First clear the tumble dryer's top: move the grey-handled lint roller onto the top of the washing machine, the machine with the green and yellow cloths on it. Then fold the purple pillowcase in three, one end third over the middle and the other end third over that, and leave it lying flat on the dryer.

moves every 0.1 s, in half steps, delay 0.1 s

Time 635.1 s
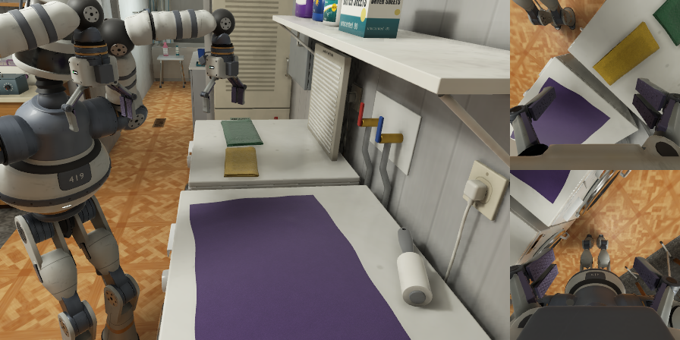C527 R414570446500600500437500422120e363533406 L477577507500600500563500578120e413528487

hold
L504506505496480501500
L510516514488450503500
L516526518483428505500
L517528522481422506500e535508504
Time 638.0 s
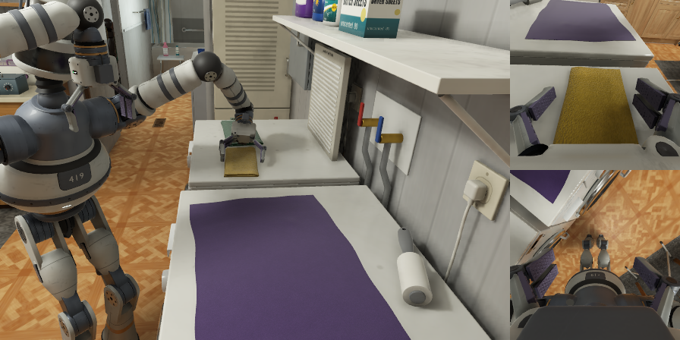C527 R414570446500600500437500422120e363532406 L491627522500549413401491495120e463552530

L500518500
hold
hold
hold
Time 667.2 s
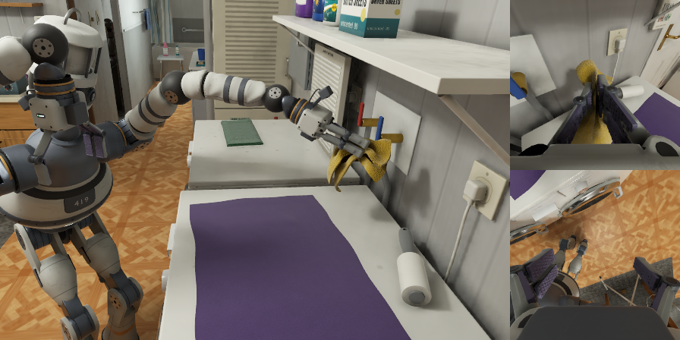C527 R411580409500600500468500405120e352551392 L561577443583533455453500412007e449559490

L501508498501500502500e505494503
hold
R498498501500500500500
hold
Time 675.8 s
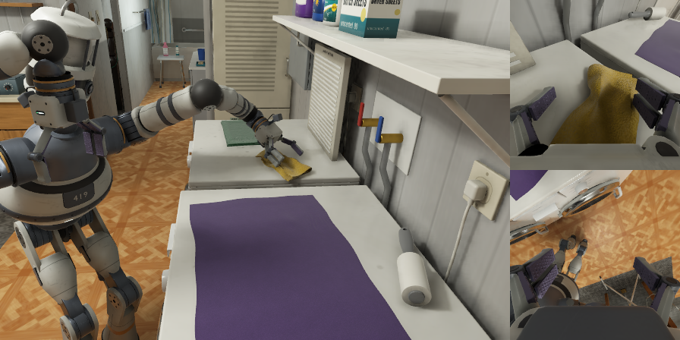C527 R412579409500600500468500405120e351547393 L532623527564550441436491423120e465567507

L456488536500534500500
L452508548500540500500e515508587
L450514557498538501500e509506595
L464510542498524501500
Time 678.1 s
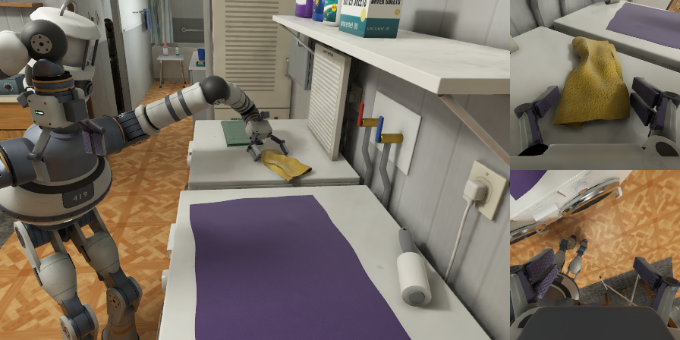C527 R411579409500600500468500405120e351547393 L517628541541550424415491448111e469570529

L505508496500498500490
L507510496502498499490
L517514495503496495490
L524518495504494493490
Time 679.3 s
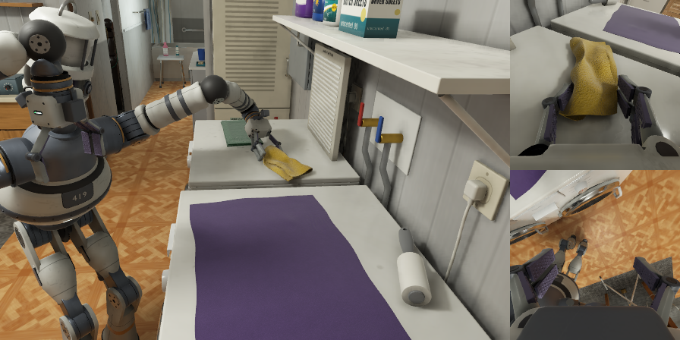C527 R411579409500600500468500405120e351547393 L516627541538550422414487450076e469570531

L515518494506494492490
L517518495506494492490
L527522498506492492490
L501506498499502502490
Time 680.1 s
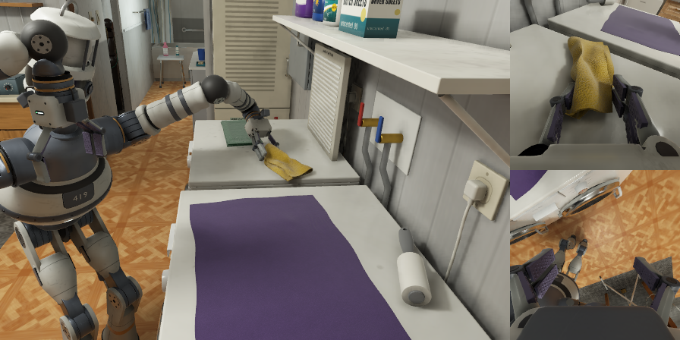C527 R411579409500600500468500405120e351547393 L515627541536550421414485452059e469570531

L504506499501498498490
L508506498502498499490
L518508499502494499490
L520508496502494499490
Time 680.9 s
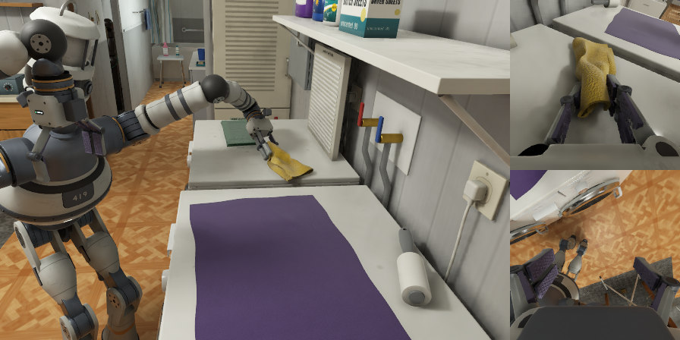C527 R411579409500600500468500405120e351547393 L517626541537549421416482449037e468569532

L515510494501496496490
L513510496501496496490
L513510494503496495490
L513510494503496495490
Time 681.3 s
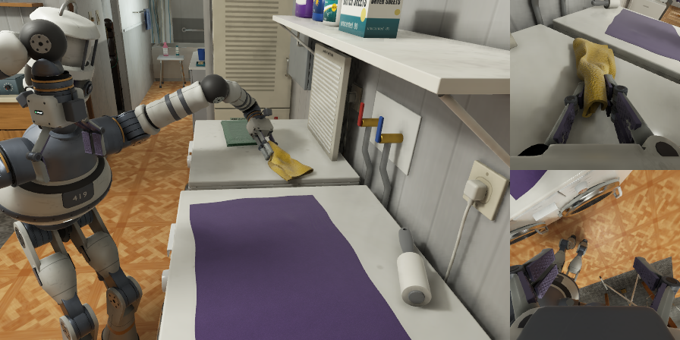C527 R411579409500600500468500405120e351547393 L517626541537549421416482449024e468570532

L514512498503496497490
L514512498503498497490
L514512498503498497490
hold
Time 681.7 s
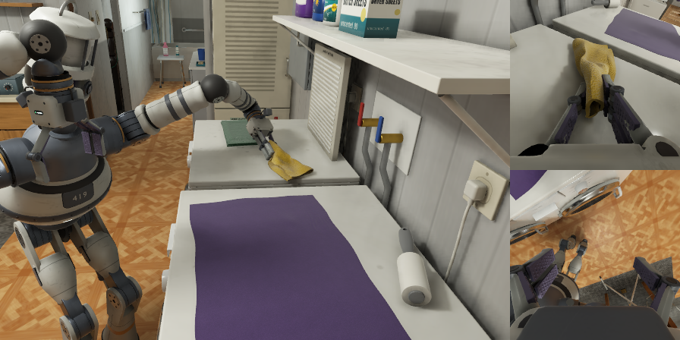C527 R411579409500600500468500405120e351547393 L517626541537549421416482449021e468569532

L514512498503496495491
L515512500503496495492
L515512500503496497492
L515512500503496497492
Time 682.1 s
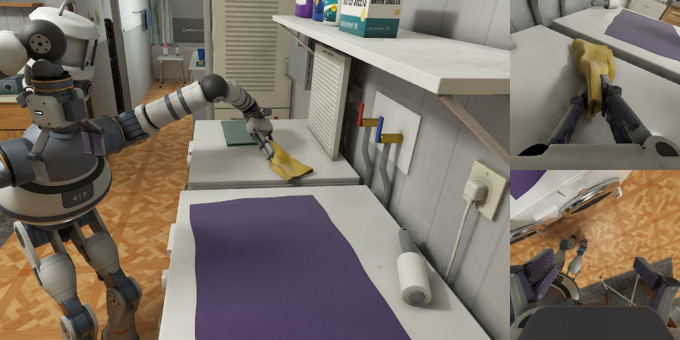C527 R411579409501600500468500405120e351547393 L517626541538549421416482449014e468569532

L515512500503498497494
L515512500503498495494
L515512500503496497493
L513512500503496497500
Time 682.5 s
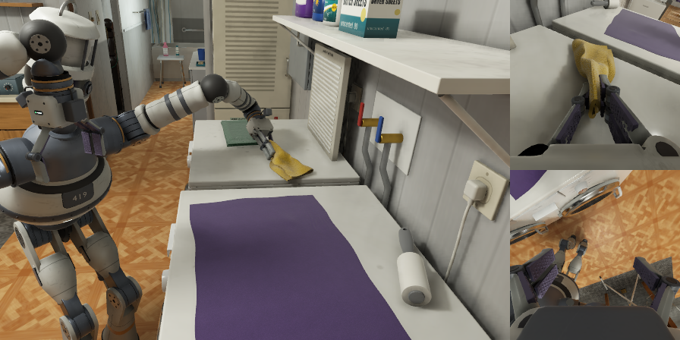C527 R411579408501600500468500405120e351547393 L517626540537549421416482449012e468569532

hold
hold
L513512500503496497495
L515512500503498497495
L515512500503498497495
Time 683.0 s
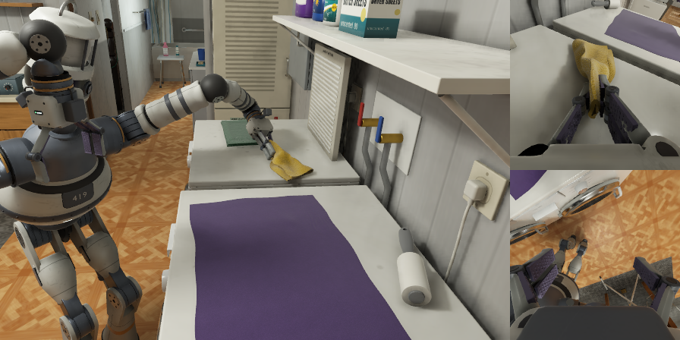C527 R411579408501600500468500405120e351547393 L517626540538549421416482449010e468569532

hold
L513512500
hold
L513512500501496498500
L513512502501496502500
L515512502497498505500
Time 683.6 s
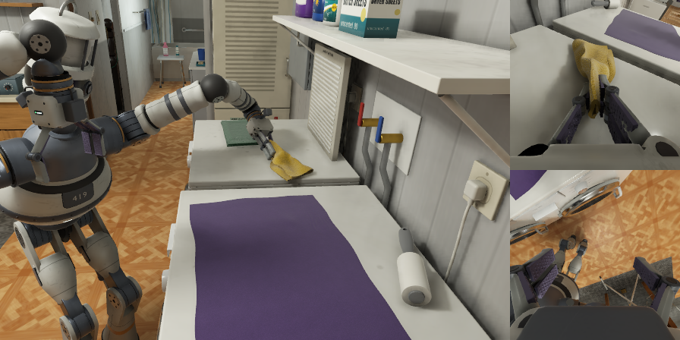C527 R411579408500600500468500405120e351547393 L517626540538549421416482449010e468569532

L515512502496498507500e506514505
L515510502498498507500
hold
hold
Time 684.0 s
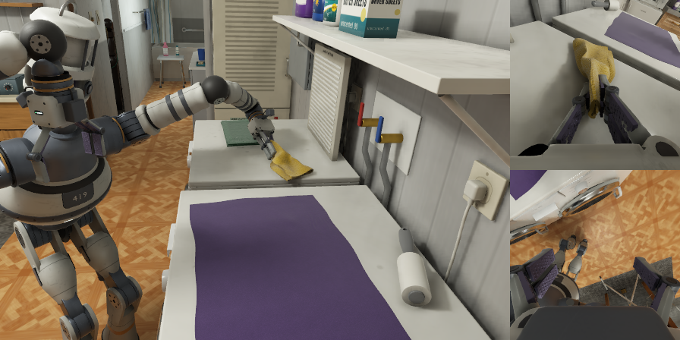C527 R411579408500600500468500405120e351547393 L518626541535548419417475450010e469571533

hold
L514468490
L519430480
L518402470498498499500e478454469
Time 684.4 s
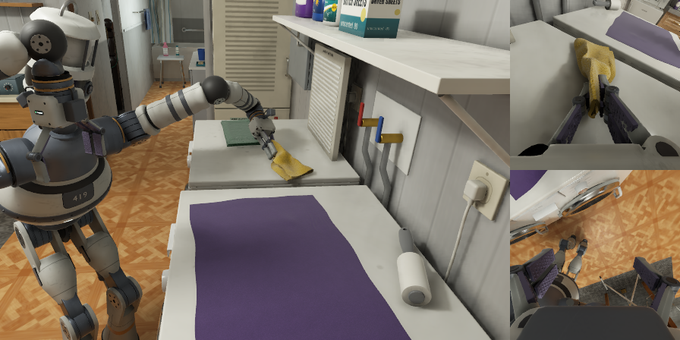C527 R411579409500600500468500405120e351547393 L519625540535549420418476449010e468570533

L518404461496496499500
L530420441495490497500
L541438421494484495500
L545452407493480492500e475474422
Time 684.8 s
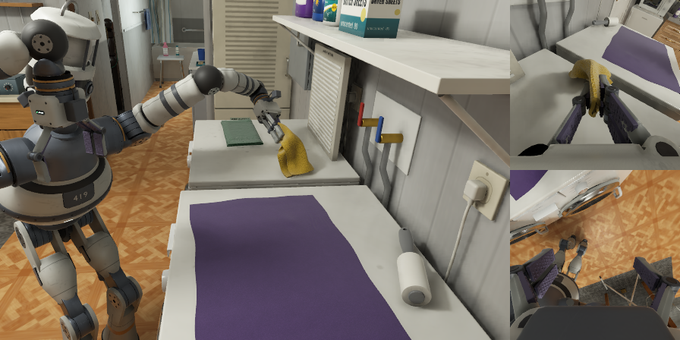C527 R412579409500600500468500405120e351547393 L524606532539548421419476446010e464560525

L549458404493478492500e473482416
L551464404493476492500e471486417
L550468402493476492500e468490420
L550472402493474490500e466496420
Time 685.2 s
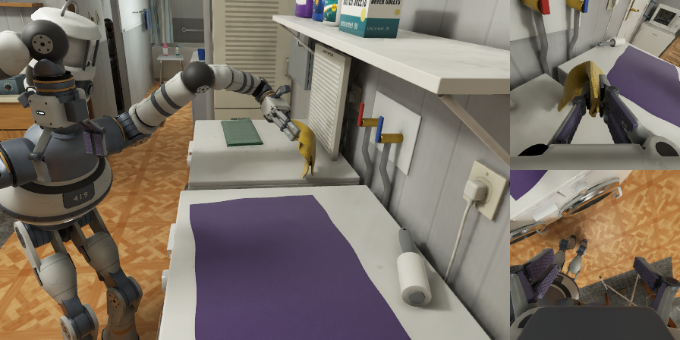C527 R412579409500600500468500405120e351547393 L534597513552542425426478436010e458556509

L551476399491474490500e466504420
L551478399491472490500e467510422
L551484399493472490500e465518423
L551488397493470490500e465526425
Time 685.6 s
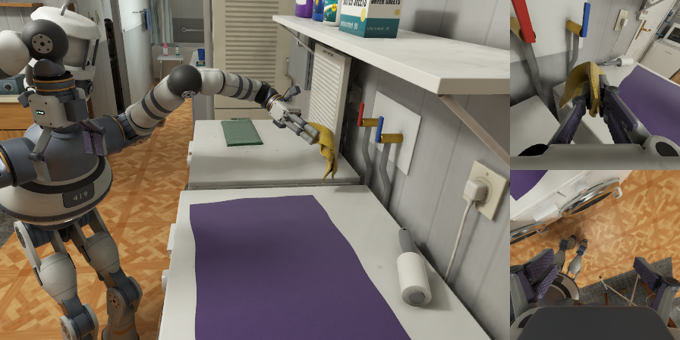C527 R412579409500600500468500405120e351547393 L544591492566534433436479426010e452556494

L549494398492470488500e468534428
L548498396492470488500e471540431
L548506396492470488500e477548438
L546508397490468488500e484554444
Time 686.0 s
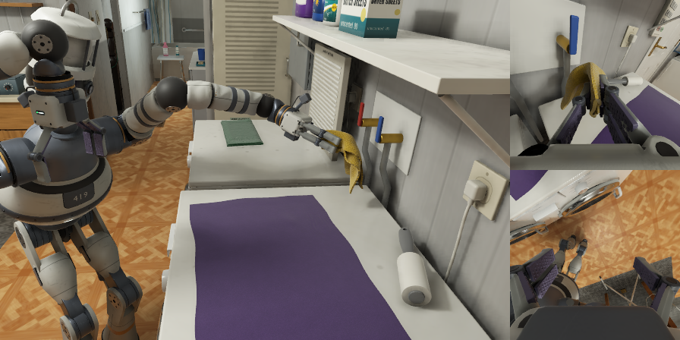C527 R412579409500600500468500405120e351547393 L554590471580525445449479416010e446562480

L542512404490470488500e488558453
L525508436493480492500
L509506474
hold
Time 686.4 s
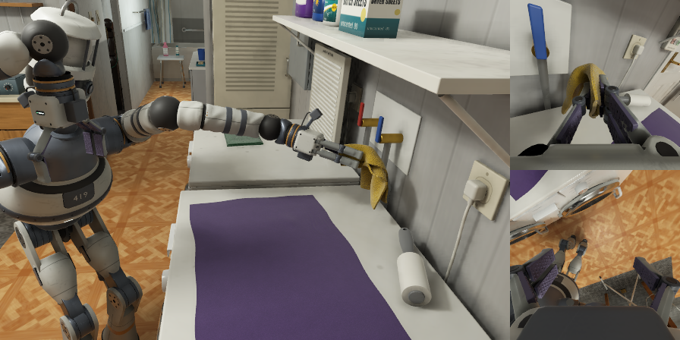C527 R412579408500600500468500405120e351547393 L562591453590517459463477410010e444572472

hold
hold
L502500499501498502500
hold
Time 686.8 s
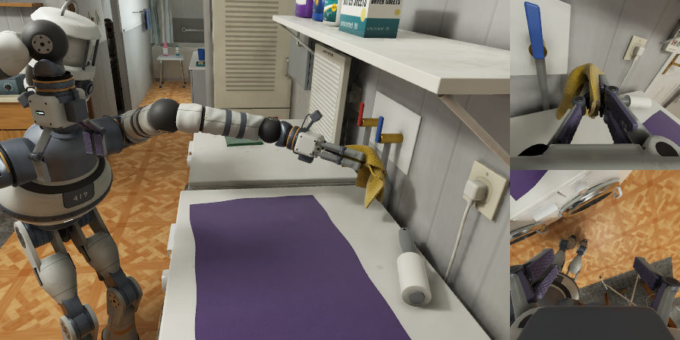C527 R412579409500600500468500405120e351547393 L562591453590516460464477410010e444573471

hold
L501502502500498500500
hold
hold
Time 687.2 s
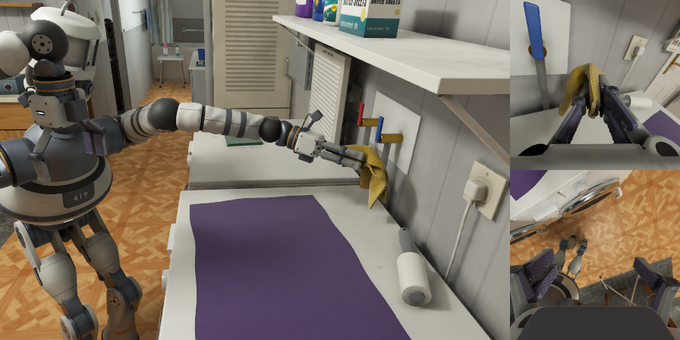C527 R412579409500600500468500405120e351547393 L563591453590517460464477410010e444572472

hold
hold
hold
hold
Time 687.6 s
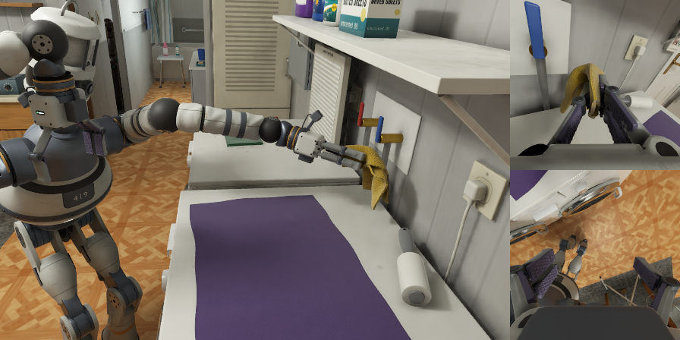C527 R412579409500600500468500405120e351547393 L563591453590517460464477409010e444573471

hold
hold
hold
hold
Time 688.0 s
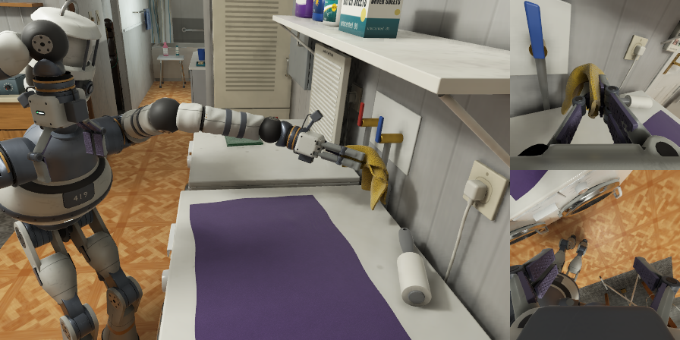C527 R412579409500600500468500405120e351547393 L563591453590517460464477409010e444573471

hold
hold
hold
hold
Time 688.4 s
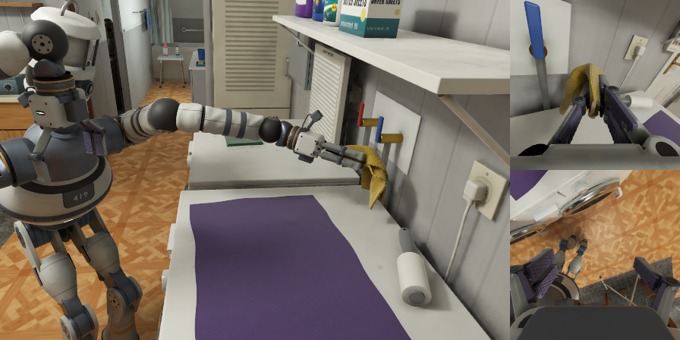C527 R412579409500600500468500405120e351547393 L563591453590517460464477409010e444573471

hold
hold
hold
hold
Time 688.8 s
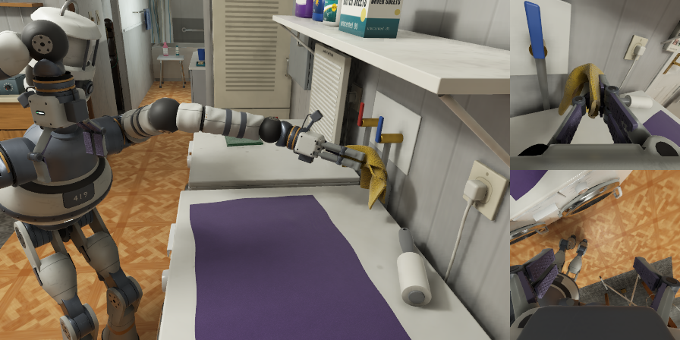C527 R412579409500600500468500405120e351547393 L563591453590517460464477409010e444573471

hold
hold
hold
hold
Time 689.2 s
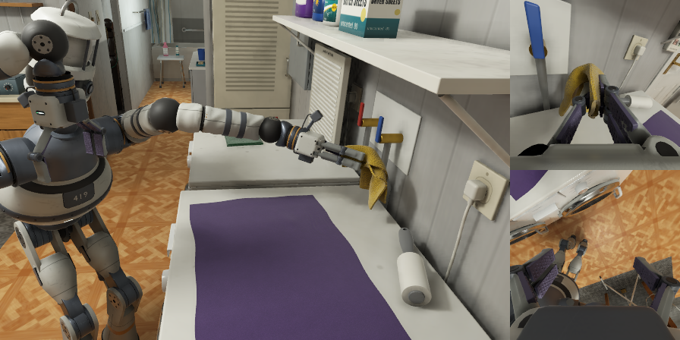C527 R412579409500600500468500405120e351547393 L563591453590517460464477409010e444573471

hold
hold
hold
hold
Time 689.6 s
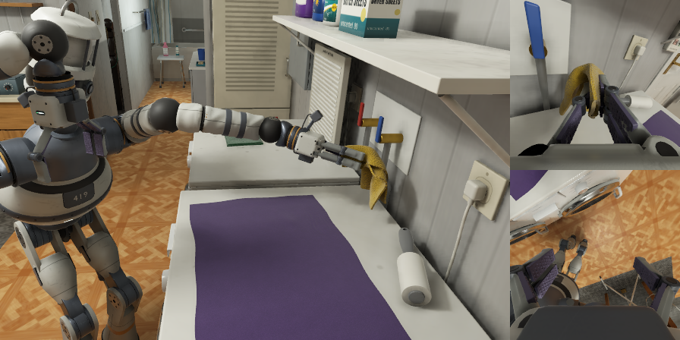C527 R412579409500600500468500405120e351547393 L563591453590517460464477409010e444573471

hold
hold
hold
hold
